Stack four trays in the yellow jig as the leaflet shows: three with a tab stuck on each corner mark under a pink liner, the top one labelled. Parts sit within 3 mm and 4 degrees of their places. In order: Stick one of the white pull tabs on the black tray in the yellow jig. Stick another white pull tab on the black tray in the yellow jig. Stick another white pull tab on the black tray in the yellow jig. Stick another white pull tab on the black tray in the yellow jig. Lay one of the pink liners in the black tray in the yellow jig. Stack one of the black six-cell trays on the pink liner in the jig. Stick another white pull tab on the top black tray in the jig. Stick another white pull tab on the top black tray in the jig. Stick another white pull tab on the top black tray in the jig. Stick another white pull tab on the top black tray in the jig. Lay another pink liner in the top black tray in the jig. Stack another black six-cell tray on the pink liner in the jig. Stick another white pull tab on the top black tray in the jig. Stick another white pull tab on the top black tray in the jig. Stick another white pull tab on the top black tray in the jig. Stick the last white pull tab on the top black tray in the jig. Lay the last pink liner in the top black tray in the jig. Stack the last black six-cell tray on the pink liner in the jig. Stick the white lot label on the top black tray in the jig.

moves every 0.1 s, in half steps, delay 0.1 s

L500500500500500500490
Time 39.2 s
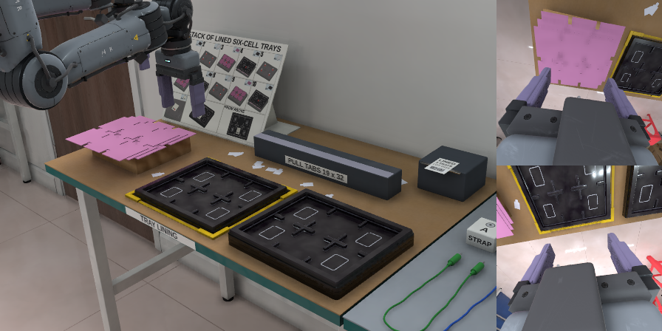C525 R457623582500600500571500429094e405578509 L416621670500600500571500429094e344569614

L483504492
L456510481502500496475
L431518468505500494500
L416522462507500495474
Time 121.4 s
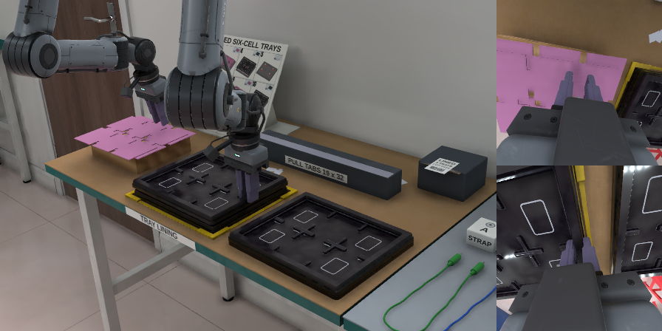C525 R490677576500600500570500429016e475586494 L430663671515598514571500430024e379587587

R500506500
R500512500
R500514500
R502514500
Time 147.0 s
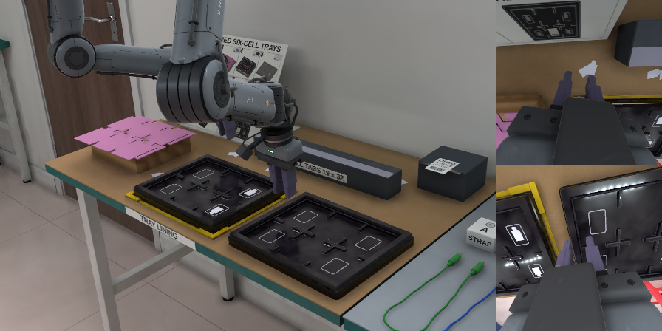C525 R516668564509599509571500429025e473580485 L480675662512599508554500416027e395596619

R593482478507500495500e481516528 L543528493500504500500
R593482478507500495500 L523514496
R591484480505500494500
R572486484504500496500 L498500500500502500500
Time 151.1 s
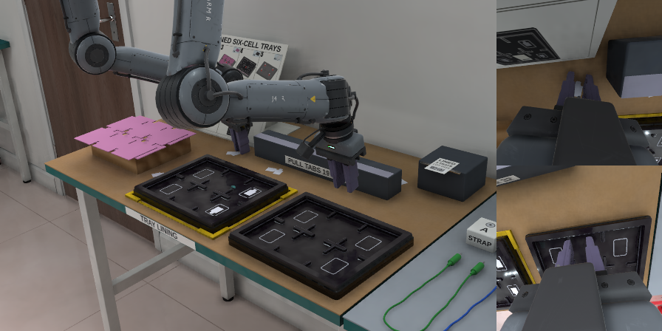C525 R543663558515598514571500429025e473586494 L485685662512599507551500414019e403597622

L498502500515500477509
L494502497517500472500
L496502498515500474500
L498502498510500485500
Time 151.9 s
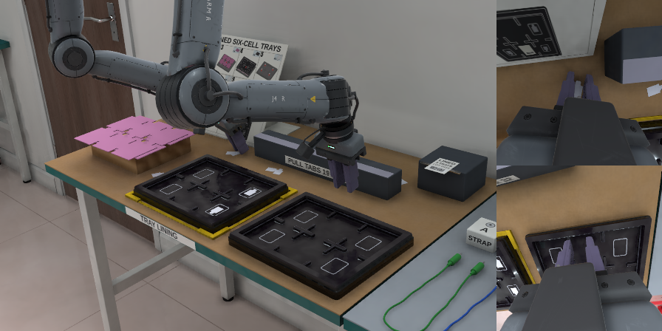C525 R544663558515598514571500429025e473586494 L485682662532593519551500414019e390596618

L478464465498492502500
L468466446498488504500
L459472431497486506500
L456480425497486506500
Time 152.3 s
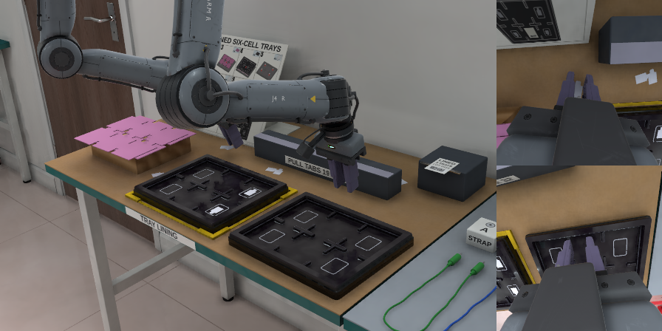C525 R543663558515598514571500429025e473586494 L479675653529594520557500418019e382595612

L454492422495484506500
L454502422495484506500
L456510425495486506500
L464514440496488504500
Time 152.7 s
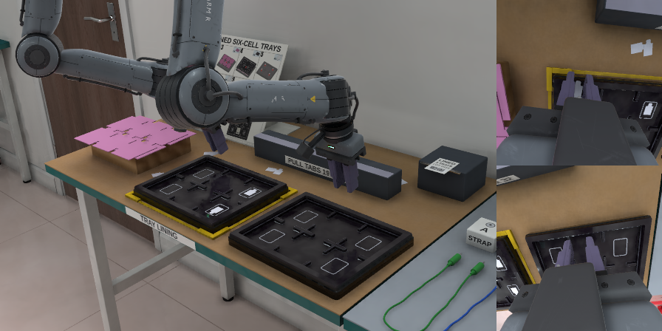C525 R543663557515598514571500429025e473586494 L469674636523595520566500425019e374592607

L476514459498490504500
L488508479
hold
hold
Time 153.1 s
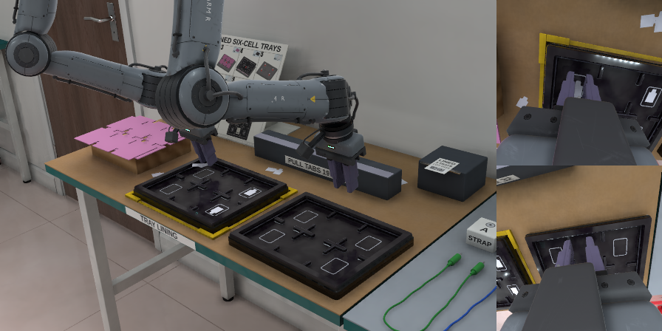C525 R543663557515598514571500429025e473586494 L464676628520596519571500429019e373591605

L500500500
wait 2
Le493502529
Le489504563
Le490504575
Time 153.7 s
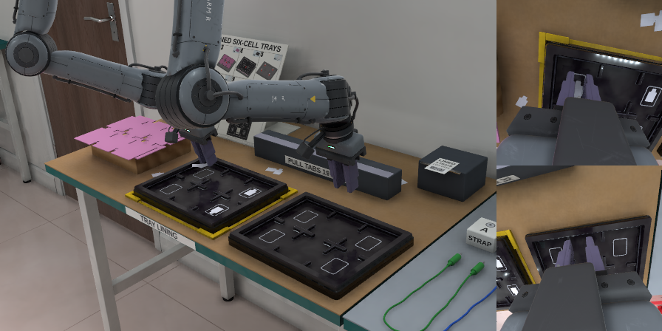C525 R543663557515598514571500429025e473586494 L464676628520596520571500429019e372592612

Le492502574
Le496498572
Le500496568
L500496504498496500500e501496548
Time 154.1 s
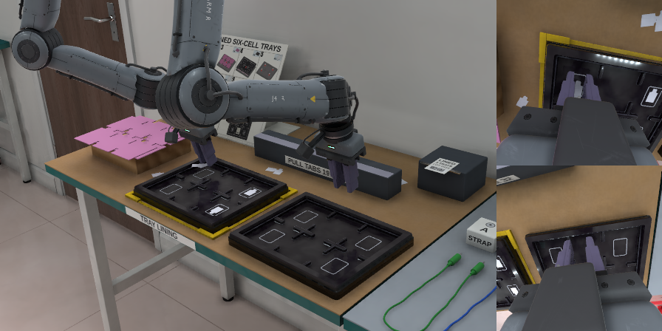C525 R543663557515598514571500429025e473586494 L464676628519596520571500429019e371591628

L499488510498488500500
L500484516500480500500
L502484522500472500500
L503486528500466500500
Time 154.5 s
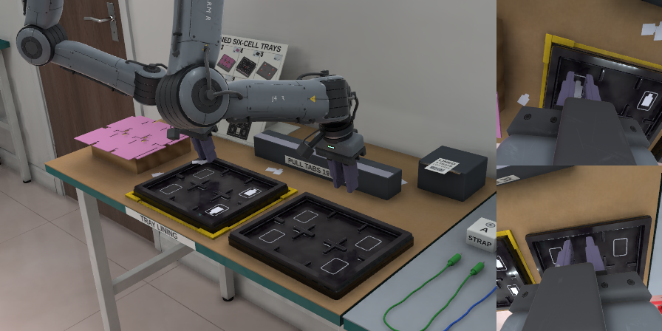C525 R543663557515598514571500429025e473586494 L464673631517596521578500438019e372592630

L501488530500466500500
L501490530500466500500
L503490530502466500500e523506513
L501490530502464500500e524504519
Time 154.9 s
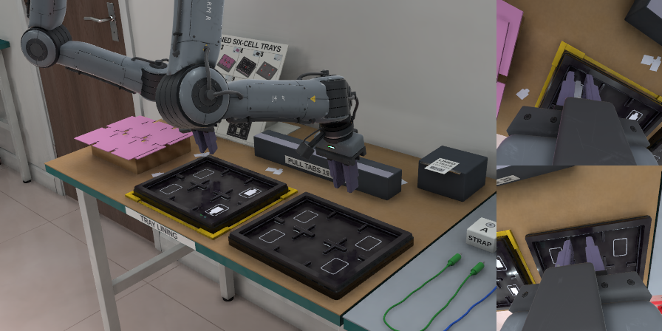C525 R543663557515598514571500429025e473586494 L464671638511596525592499460019e376593631

L501490530500464500500e523504515
L501492528500466502500
L501492530500466502500
L503490530500466500500
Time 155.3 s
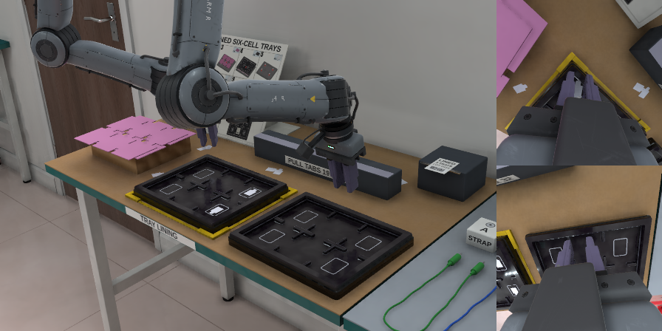C525 R543663557515598514571500429025e473586494 L465669644504596527599500486019e381594633

L501490530500466500500
L501490530500466500500
L501490530500464500500
L501490528500464500500
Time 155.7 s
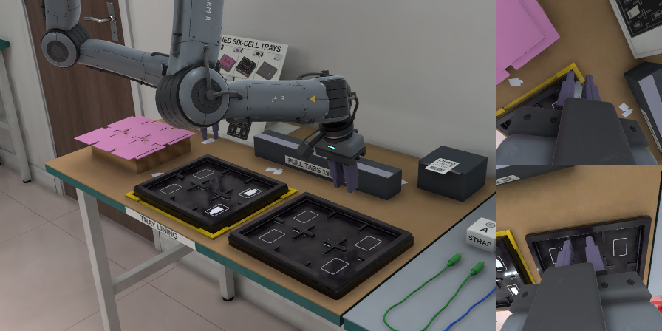C525 R543663558515598514571500429025e473586494 L465666651497596527599500513019e387594636

L501490528500466500500
L501494530500468502500
L501500530500468502500
L501506526500470500500
